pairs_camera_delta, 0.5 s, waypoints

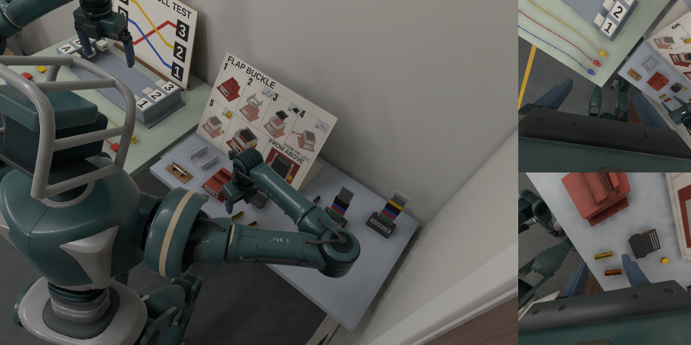R -58 91 1104, -15 55 82, 79 -43 43, 61. L -390 -304 988, -11 59 80, 95 28 -9, 110. Base. Camera 1011, 11 -59 -80

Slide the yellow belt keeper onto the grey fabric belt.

R: position x=-3 y=+13 z=+9 rotation rx=+0.0 ry=-0.2 rz=-0.1 | L: position x=+0 y=-1 z=+0 | base forward=+0 left=+0 turn_left=+0.0
